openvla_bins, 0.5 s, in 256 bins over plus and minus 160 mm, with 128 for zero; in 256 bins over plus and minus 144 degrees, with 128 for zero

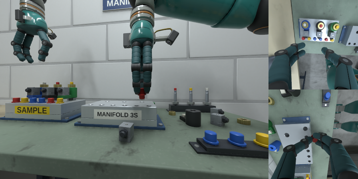R 19 -5 221, 0 100 0, -11 0 -99, 2, tips 0 -9 144, 12 7 145, -12 12 147. L -357 -115 318, 1 100 1, 99 0 -10, 44, tips 0 32 146, 12 -30 147, -12 -30 147. Base. Head 6 0. Camera 103, 0 -100 0

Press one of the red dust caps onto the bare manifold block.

32 119 154 128 128 128 0 128 128 128 128 128 128 128 128 128 128 128 128 128 128 128 91 128 128 128 128 128 128 128 128 128 128 128 128 128 128
